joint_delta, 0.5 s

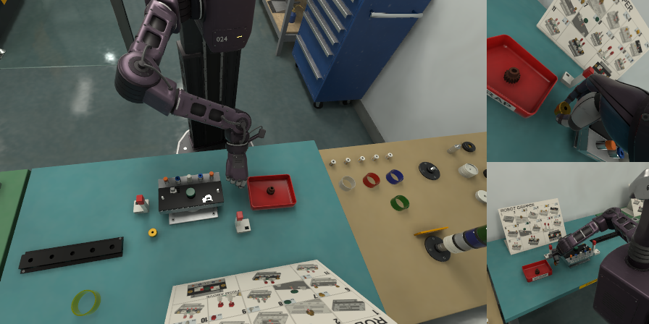R joints 88 33 -115 104 41 -70 105, 534 -108 66, 0 0 -100, 96 -27 0, 10, tips 13 23 104, 13 54 105, 5 37 54, -8 33 49, -18 34 45. Torso joints 691. Base. Camera 831 -291 749, -45 28 -85, 37 92 10

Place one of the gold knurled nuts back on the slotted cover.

R590634484527573647255490t501514496i502486495m500501498r500501498l500501498 B500500500
